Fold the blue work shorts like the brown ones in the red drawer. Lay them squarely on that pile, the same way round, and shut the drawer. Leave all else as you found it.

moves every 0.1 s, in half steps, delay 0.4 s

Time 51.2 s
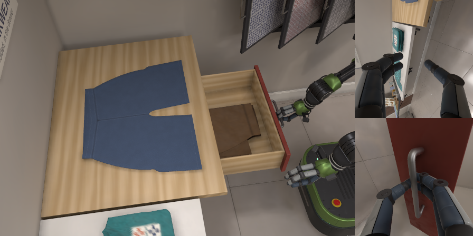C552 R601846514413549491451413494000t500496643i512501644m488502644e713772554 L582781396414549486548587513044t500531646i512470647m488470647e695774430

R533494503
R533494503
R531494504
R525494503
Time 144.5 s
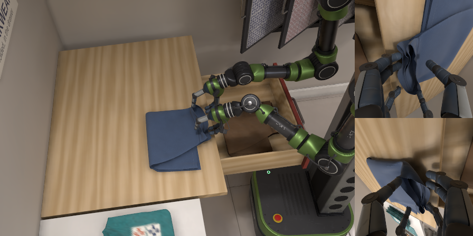C552 R510806503451585482587550501050t500466646i512533646m488533646e637773527 L512806474449586506414450489050t500534645i512467646m488467646e620774415

R513494502 L513494502501500497500
R513494502501502497500 L514494501
R513494499501502497500 L514494501500502496500
hold
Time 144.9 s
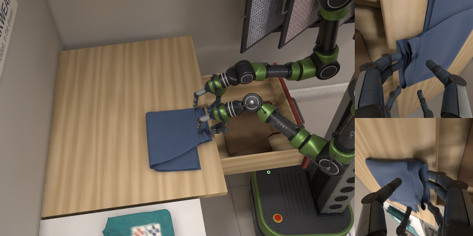C552 R512805503452586482587549500051t500466646i512533646m488533646e639773527 L514805474450587507413451490051t500534645i512466647m488467646e621775415

R506496499 L506498499499500498500
hold
hold
hold
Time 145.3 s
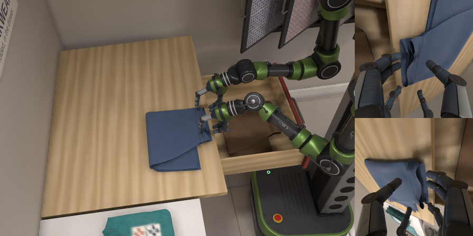C552 R514804503454587483588547500051t500466646i512533646m488533646e640773527 L516804474452587507412453490051t500534645i512466647m488467646e622775414

R502496499t500497500i500503500m500503500 L502494499499500498500t500503500i500498500m500497500
R502492499503502498500 L502490499
R499484498506502494500 L499482498497498495500
R496476498511504491500 L496476498494496490500
R492468495515506486500 L491468494492496486500i500499500
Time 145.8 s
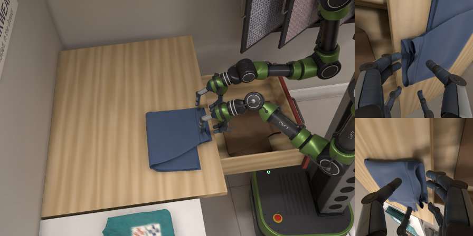C552 R514804503454587483588547500051t500466646i512533646m488533646e640773527 L516804474452588507412453490051t500534645i512466647m488467646e622775414

R487464494518506484500 L488464491490494483500
R481466493519506481500 L482468485488494481500
R474474492518506480500 L475474482489494479500
R461482491512504478500 L464482475494496478500
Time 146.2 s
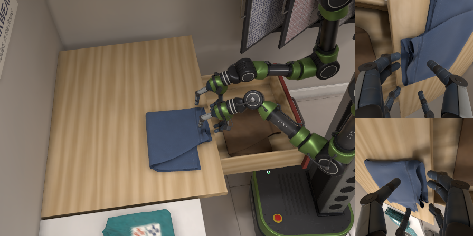C552 R514803503456588485589545500056t500463646i512535646m488535646e638773527 L516803474454589505412454490055t500537645i512465646m488464646e620774416

R449488489507502477500 L453488470498498478500
R433490487502500477500 L438492461501500476500
R421492485500500477500 L427494453501500476500
R408494484501500478500 L415494449502500477500
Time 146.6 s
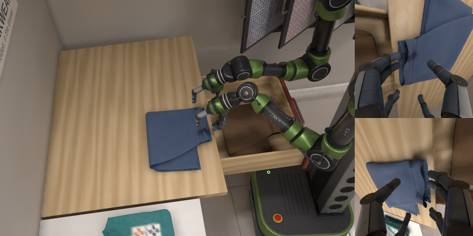C552 R511797503465594496594535501056t500463646i512536646m488536646e628774526 L513797472464593498407464489056t500537645i512464646m488464646e613774421

R401494484500500477500 L409494448502500477500
R398494483501500478500 L405494448502500477500
R401494484500500477500 L406494450504500479500
R405496483499500479500 L410498457502500480500
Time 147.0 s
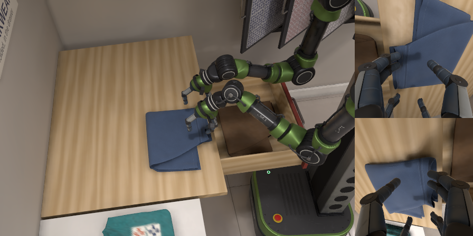C552 R503796501476597500597524501056t500463646i512536646m488536646e610774521 L506796467476597497404475489056t500537645i512464646m488464646e603772425

R412500483500500481500 L415502461503500482500
R418508485499500484500 L419508468501500483500
R422518487499500484500 L420518469502500485500
R423528489501500486500 L424526472502500485500
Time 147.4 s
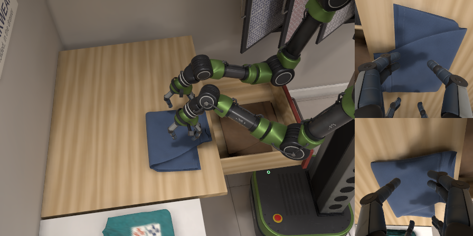C552 R484796498491600500600509501056t500463646i512536646m488536646e587768516 L489796457491600499401491489056t500537645i512464646m488464646e588767428

R425532489499500487500 L427532472503500486500
R435532490500500488500 L435532479502500487500
R447528490499500491500 L446530484501500490500
R465520493500500493500 L463520490
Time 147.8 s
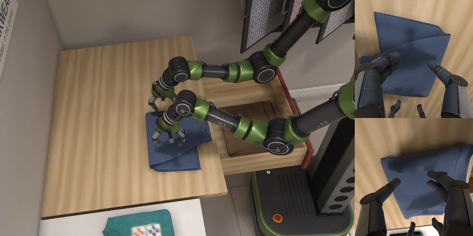C552 R471797495501600500600499501056t500463646i512536646m488536646e569758513 L476797452501600500401501489056t500537645i512464646m488464646e572759429

R479512496 L477512493501500497500
R492506498 L491504496
hold
hold
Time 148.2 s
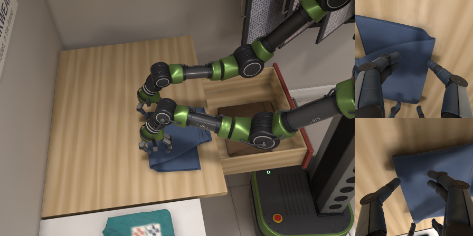C552 R459802494510600500599490501056t500463646i512536646m488536646e555747511 L464802448510600501401510489056t500537645i512464646m488464646e559749429

L502498499
hold
hold
R503500501 L502502499
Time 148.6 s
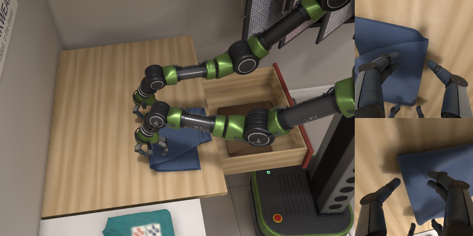C552 R455805493512599500599488501056t500463646i512536646m488536646e551742510 L460805446512599501401512489056t500537645i512464646m488464646e555745429

R503504501 L503506501
R503510501 L503512501
R502516499 L503516501
R502520499499500498500 L502518499
R502520499 L502520499499500498500
R503520501 L502520499
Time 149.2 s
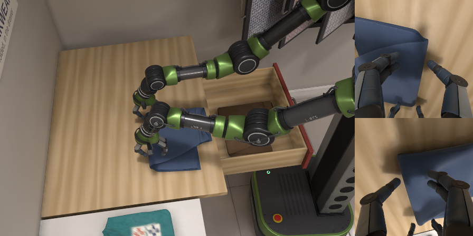C552 R455805493512599500599488501056t500463646i512536646m488536646e551742510 L460805446512599501401512489056t500537645i512464646m488464646e555745429

R503520501 L503522501501500497500
R503520501 L504520500
R503520501502500499500 L504520500
R503516501 L502516499
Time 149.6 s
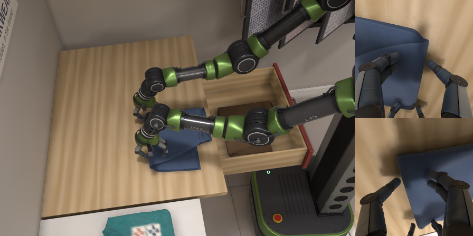C552 R455809493513599500599487501056t500463646i512536646m488536646e550741510 L460808446512599501401512489056t500537645i512464646m488464646e555744429

R504512500 L502512499
hold
hold
Lm500500501
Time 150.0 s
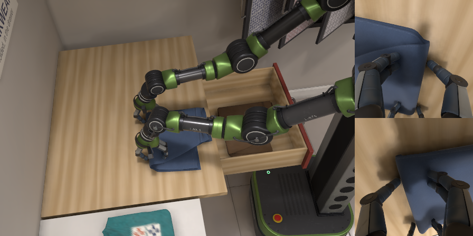C552 R455812493513599500599487501056t500463646i512536646m488536646e549740510 L460812446514599501402514489056t500537645i512464646m488464646e554743429

hold
R504506500 Lt500502501m500501501
hold
Lt500503501
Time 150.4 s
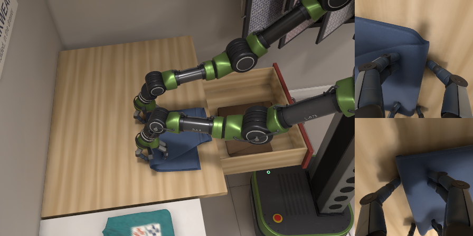C552 R455813493513599500599487501056t500463645i512536646m488536646e548739509 L460813446513599501401513489055t500536645i512464646m488464646e553742429

Rt500498501
Rt500504500i500495500m500495500 L506506499t500495500i500505500m500506499
R509506499t500505500 L507506500
R512506500500500496500 L510506501501500497500i500505500
Rt500505500i500495500m500495500 L512506500t500495500i500505500m500505500
R513506502t500505500i500495500m500495500 L513506502500500496500t500495500i500505500m500505500
R513506502500500496500i500495500m500495500 L512506500500500496500t500495500i500505500
R514506501t500505500i500495500m500495500 L512504500t500495500i500505500m500505500
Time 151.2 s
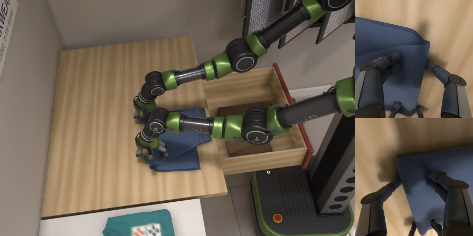C552 R455813493513599500599487501052t500465645i512534646m488534646e548739509 L459813446513599501401513489051t500534646i512466647m488466647e553743429

R513504499500500496500i500495500m500495500 L512504500500500496500t500495500i500505500m500505500
R513504499500500496500t500504500i500495500m500495500 L512504500501500494500t500495500i500505500m500505500
R513504499500500496500t500504500i500495500m500495500 L512504500t500495500i500505500m500505500
R513504502500500496500t500505500i500495500m500495500 L512504500501500494500t500495500i500505500m500505500
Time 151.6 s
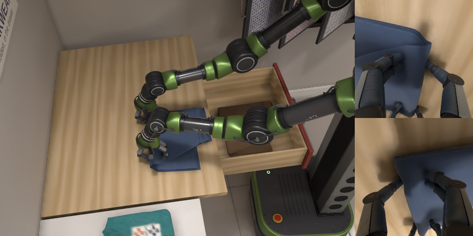C552 R456813493514599500599486501044t500469645i512530647m488530647e549740510 L461813447514599501402514489041t500529645i512471647m488471646e554743429

R513504502500500496500i500495500m500495500 L512504500t500495500i500505500m500505500
R513504502501500494500t500505500i500495500m500495500 L512504500500500496500t500495500i500506500m500505500
R512504500501500494500t500505500i500495500m500495500 L512504500500500496500t500495500i500506500m500505500
R512506500501500494500t500505500i500495500m500494500 L512504500500500496500t500494500i500506500m500505500
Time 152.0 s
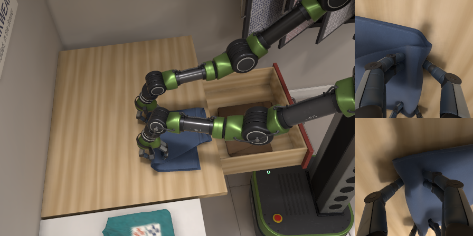C552 R457813493516599500599484501037t500472645i512526647m488526647e549740510 L462813447516599502402516489032t500524645i512475647m488475647e554743429

R512506500500500496500t500505500i500494500m500494500 L512504500501500494500t500494500i500506500m500506500
R513506502499500494500t500501500i500494500m500494500 L512504500501500494500t500494499i500507499
R514506501i500494499m500493499 L512504500500500493500t500499499i500507499m500506499
R513506502501500494500i500493499m500493499 Li500507499m500507499
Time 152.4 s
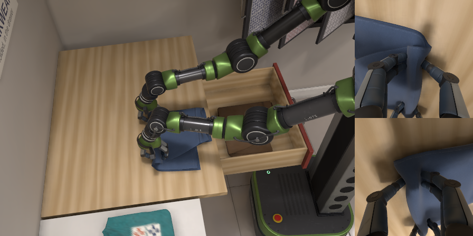C552 R458813493518598500598482501030t500475646i512522647m488522647e549740510 L463813447518598502402518489026t500521646i512478647m488478647e554743429

Ri500493499m500493499 L509504499i500507499
R510508501t500502499m500493499 Lm500506500
Ri500494499 Lt500499500i500507500m500506500
Rt500502499i500494499m500493499 Li500507499m500506499
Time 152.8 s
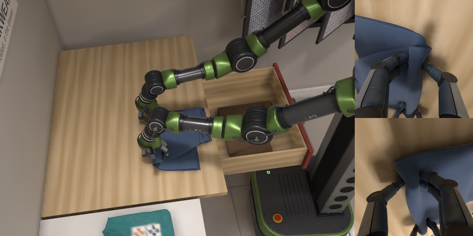C552 R459813493521598500598479501027t500475646i512519647m488518647e548739510 L464813447521598503403521489019t500519646i512483647m488482647e553742429

Rt500501499i500494499m500498499 Li500508499m500508499
Rt500501500i500494500 Li500503499m500508499
Rt500501500i500494499
Rt500509498i500492497m500491497 Lt500489496i500511496m500509496
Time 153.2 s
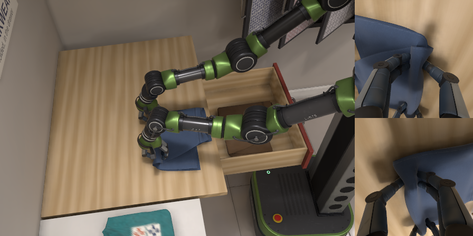C552 R459813493521598500598479501025t500473646i512514647m488515647e548739509 L464813447522598502403522489018t500521646i512486648m488486648e553742429

Rt500519494i500485493m500484494 Lt500479491i500518492m500516492
Rt500527490i500480490m500479491 Lt500473487i500523489m500522489
Ri500481491m500481492
Ri500482492m500482492 Lt500479490
Rt500517493
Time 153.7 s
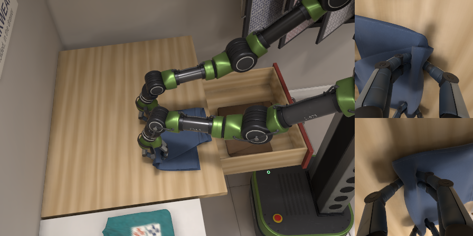C552 R460813493522598501598478501022t500473645i512512647m488513646e548739509 L464813447522598502403522489012t500519645i512489647m488489648e553742429

hold
Rm500481492
R504504502500502500500
R504498502 L503500498
R507490503499504503500i500482492 L506490499499500503500
R508478502500504504500t500518493 L509476499500500504500
R514464503500506507500 L514462501500500507500
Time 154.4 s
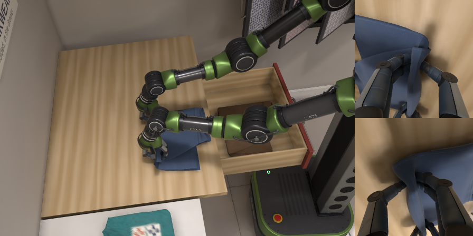C552 R460813493522597500597478501010t500482642i512508646m488509645e548738509 L465813447522597502403522489007t500515643i512491647m488491647e553742429

R520452502501504509500 L520452502498500508500
R525446503501504509500i500482491m500481491 L527446502498500508500
R530444503501502509500 L532446502499500510500
R533446503501502509500 L533446503499500510500
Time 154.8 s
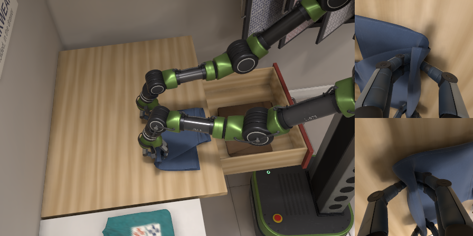C552 R460812493522598500598478500009t500482642i512507646m488508646e550741510 L465812447521598502403521489007t500515643i512491647m488491646e554744429

R535448504501500509500t500519492 L534448502499500510500
R538448505501500509500 L537450503498500508500
R540450504500500507500 L539450502500500507500
R540450504500500507500 L540452504500500507500
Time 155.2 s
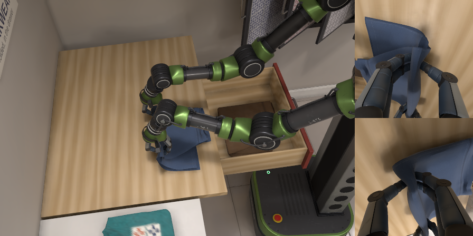C552 R464803493516599500599484497008t500482643i512507646m488507646e557748511 L469803448515599502402515489007t500515643i512491647m488491646e561750428

R540452504501500509500 L540452504500500507500
R540454504501500509500 L540454504498500508500
R540458504501500509500 L537456503498500508500
R535462504 L534462502500500507500
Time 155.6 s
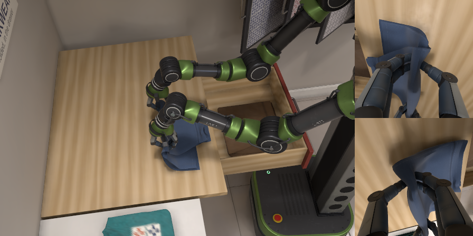C552 R469795494511599500599489497008t500482643i512507646m488507646e564754511 L474795448511599501401511489007t500515643i512491647m488491646e567756428

R528472504500500504500 L527472502499500506500
R520480502 L520482502
L512490500
hold
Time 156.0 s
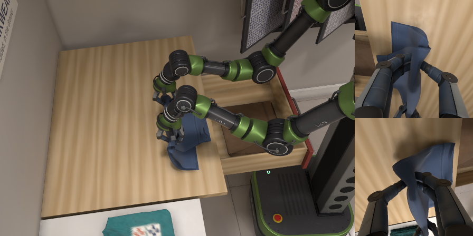C552 R476787494505600500600495497008t500482643i512507646m488507646e570759512 L480787449505600501401505489006t500515643i512491647m488491646e573759428

hold
hold
R507492500501500502500 L507492500
R514486503499500503500 L514486501501500502500
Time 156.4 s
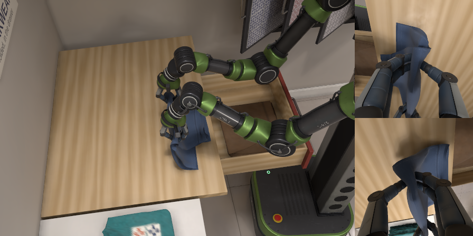C552 R479784495504600500600496497008t500482643i512507646m488507646e573760513 L483784449503600500401503489006t500515643i512491647m488491646e575761428

R525474503500500504500 L525474503500500504500
R538462505500500507500 L537462503500500507500
R548452506500500507500 L547452504498500508500
R555446506500500507500 L554446504498500508500
R557444505500500507500 L558444507500500507500
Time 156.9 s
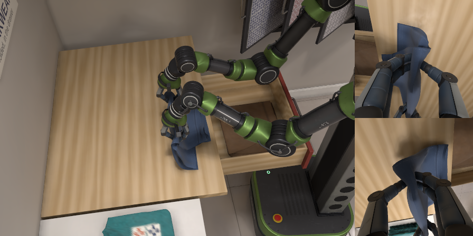C552 R480783495503600500600497497008t500482643i512507646m488507646e573761513 L484783449503600500401503489006t500515643i512491647m488491646e576761428

R558444507501500509500 L558444507500500507500
R558444507501502509500 L560444506500500507500
R561444507502502508500 L560444506498500508500
R562446506501504506500 L562446506498500508500
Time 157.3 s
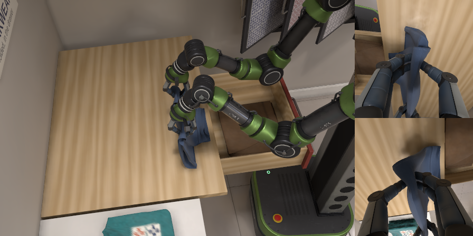C552 R487775496499600499600501498008t500482643i512507646m488507646e577763513 L492775450498600500401498489006t500515643i512491647m488491646e580763428

R564448505501504506500 L564448505498500508500
R562446506500504507500 L562446506500500507500
R560446506501504509500 L559446504500500507500
R551444506 L551444504499500506500
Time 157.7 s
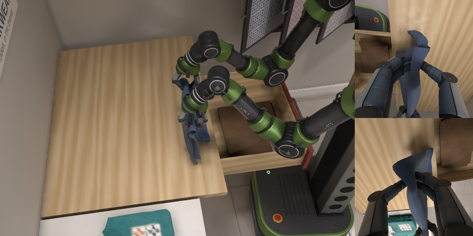C552 R497766497493600500600507497008t500482643i512507646m488507646e582766514 L501766451493600499401493489006t500515643i512491647m488491646e585765428

R542446503501502506500 L542446503499500506500
R529456501500502504500 L530454503
R520466502 L520468502499500503500
L512482500
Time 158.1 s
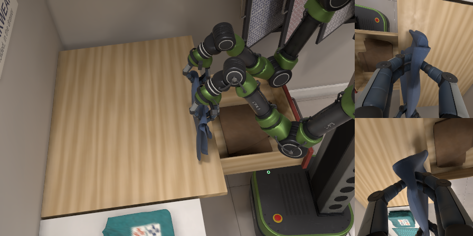C552 R506758498489599500599511495008t500482643i512507646m488507646e586767514 L511758452489599499401489489006t500515643i512491647m488491646e588767429

hold
hold
hold
hold
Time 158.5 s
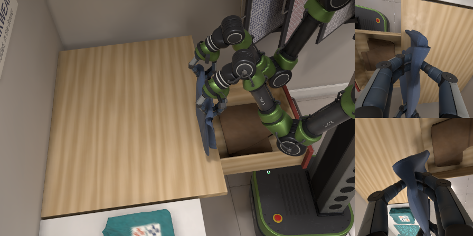C552 R511751498486599500599514494008t500482643i512507646m488507646e586767513 L516751453486599498402486489006t500515643i512491647m488491646e588766431

hold
B498499500
B491496500
B480491500
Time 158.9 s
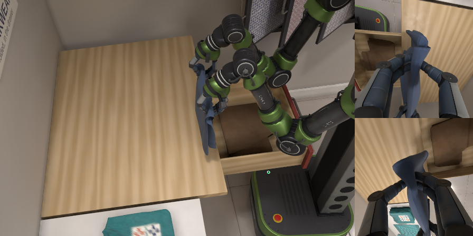C552 R511750499486599501599514494008t500482643i512507646m488507646e585767512 L516750453486599498402486489006t500515643i512491647m488491646e587766432

B468485500
B458481500
B450477500
R505496504 B444474500
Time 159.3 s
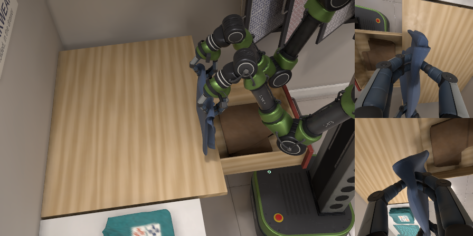C552 R513751499487599501599513494008t500482643i512507646m488507646e586767513 L517751453487599499402487489006t500515643i512491647m488491646e589766432

B440472500
B439472500
B439472500
B442473500
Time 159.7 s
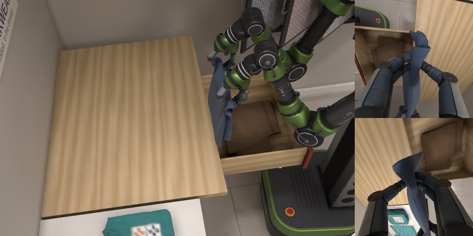C552 R532750508486599501599514494008t500482643i512507646m488507646e603767521 L536750462486599499402486489006t500515643i512491647m488491646e605766440

B446475500
B454479500
B462483500
B473488500
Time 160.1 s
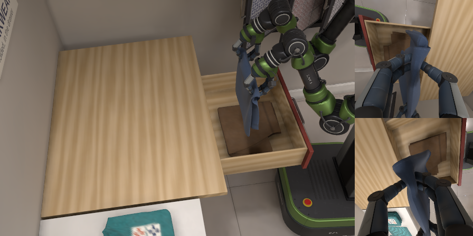C552 R557750520487599501599513494008t500482643i512507646m488507646e627767533 L561750475486599498402486489006t500515643i512491647m488491646e630766452

B484492500
hold
hold
hold
